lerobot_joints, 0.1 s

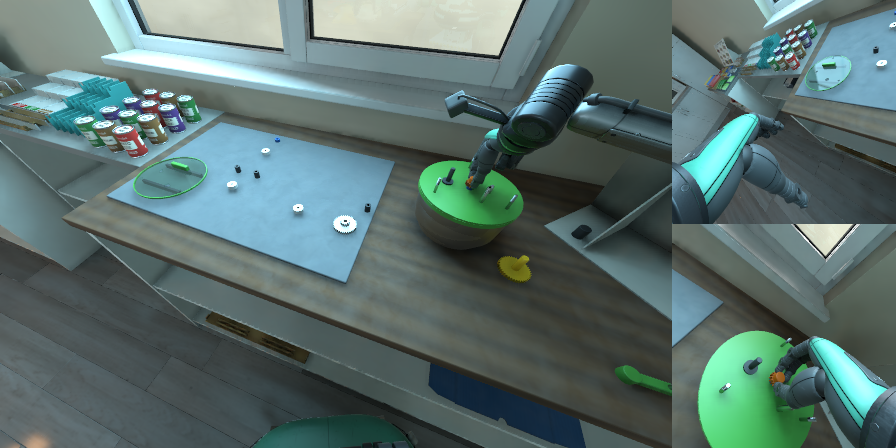R joints 100 71 -86 115 52 -83 77, 551 -330 141, 3 -3 -100, 85 -52 4, 8, tips 15 35 124, 24 61 125, 6 55 125, -10 42 56, -22 42 51. L joints 13 53 37 135 48 -115 37, 389 428 212, 0 0 -100, -86 -51 0, 96, tips 15 12 123, 21 -106 124, 4 -106 125, -13 -107 122, -28 -104 102. Torso joints 185. Base. Head -4 37. Camera 172 -7 447, 66 -6 -74, -7 -100 2
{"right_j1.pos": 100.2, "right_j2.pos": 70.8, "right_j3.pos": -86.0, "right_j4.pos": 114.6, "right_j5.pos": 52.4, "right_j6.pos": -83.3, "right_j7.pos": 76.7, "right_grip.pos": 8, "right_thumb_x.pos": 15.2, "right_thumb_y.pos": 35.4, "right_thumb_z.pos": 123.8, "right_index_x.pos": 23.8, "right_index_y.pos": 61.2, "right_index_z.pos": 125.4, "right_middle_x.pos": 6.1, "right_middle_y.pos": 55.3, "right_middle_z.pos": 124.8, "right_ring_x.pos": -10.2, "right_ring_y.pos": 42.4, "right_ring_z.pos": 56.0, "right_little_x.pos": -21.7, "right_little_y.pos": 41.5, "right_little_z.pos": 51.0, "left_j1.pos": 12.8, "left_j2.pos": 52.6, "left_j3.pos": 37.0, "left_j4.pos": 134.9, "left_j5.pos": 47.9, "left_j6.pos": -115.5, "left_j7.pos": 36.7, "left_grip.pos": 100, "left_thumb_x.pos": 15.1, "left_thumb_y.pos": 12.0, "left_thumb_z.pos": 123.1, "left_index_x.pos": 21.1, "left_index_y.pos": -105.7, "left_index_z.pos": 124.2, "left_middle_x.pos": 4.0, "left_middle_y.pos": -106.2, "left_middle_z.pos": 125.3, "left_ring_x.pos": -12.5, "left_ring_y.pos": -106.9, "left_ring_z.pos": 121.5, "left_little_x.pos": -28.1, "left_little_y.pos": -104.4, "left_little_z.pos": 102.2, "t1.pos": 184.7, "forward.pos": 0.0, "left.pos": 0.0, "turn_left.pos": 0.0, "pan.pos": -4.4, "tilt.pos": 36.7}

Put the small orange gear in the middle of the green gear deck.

{"right_j1.pos": 99.9, "right_j2.pos": 70.8, "right_j3.pos": -86.0, "right_j4.pos": 114.6, "right_j5.pos": 52.2, "right_j6.pos": -83.1, "right_j7.pos": 76.9, "right_grip.pos": 0, "right_thumb_x.pos": 16.5, "right_thumb_y.pos": 50.6, "right_thumb_z.pos": 118.2, "right_index_x.pos": 21.5, "right_index_y.pos": 49.2, "right_index_z.pos": 121.3, "right_middle_x.pos": 6.0, "right_middle_y.pos": 50.4, "right_middle_z.pos": 122.6, "right_ring_x.pos": -10.5, "right_ring_y.pos": 42.8, "right_ring_z.pos": 55.8, "right_little_x.pos": -21.3, "right_little_y.pos": 41.5, "right_little_z.pos": 50.9, "left_j1.pos": 12.8, "left_j2.pos": 52.6, "left_j3.pos": 37.0, "left_j4.pos": 134.8, "left_j5.pos": 47.9, "left_j6.pos": -115.5, "left_j7.pos": 36.7, "left_grip.pos": 100, "left_thumb_x.pos": 15.1, "left_thumb_y.pos": 12.0, "left_thumb_z.pos": 123.1, "left_index_x.pos": 21.1, "left_index_y.pos": -105.7, "left_index_z.pos": 124.2, "left_middle_x.pos": 4.0, "left_middle_y.pos": -106.2, "left_middle_z.pos": 125.3, "left_ring_x.pos": -12.5, "left_ring_y.pos": -106.9, "left_ring_z.pos": 121.5, "left_little_x.pos": -28.1, "left_little_y.pos": -104.4, "left_little_z.pos": 102.2, "t1.pos": 184.7, "forward.pos": 0.0, "left.pos": -0.1, "turn_left.pos": 0.0, "pan.pos": -4.5, "tilt.pos": 36.7}
